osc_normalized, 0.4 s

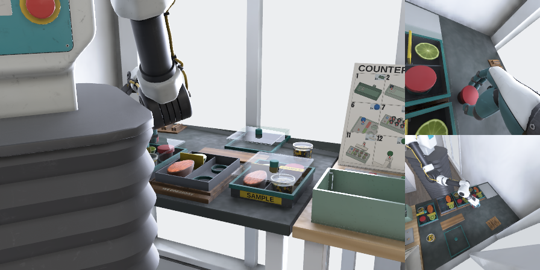R 569 -362 46, 0 0 -100, 100 -1 0, 41, tips 15 20 124, 23 76 125, 6 76 125, -10 40 63, -21 40 56. Base. Camera -701 4 439, 88 -37 -28, -39 -92 -2

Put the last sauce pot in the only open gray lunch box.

[-0.039, -0.034, 0.238, 0.002, 0.003, -0.222, 0.46, 0.002, 0.012, 0.001, -0.001, -0.010, -0.001, 0.002, -0.009, -0.001, 0.001, 0.000, -0.018, -0.003, -0.001, -0.014, 0.000, 0.000, 0.000]
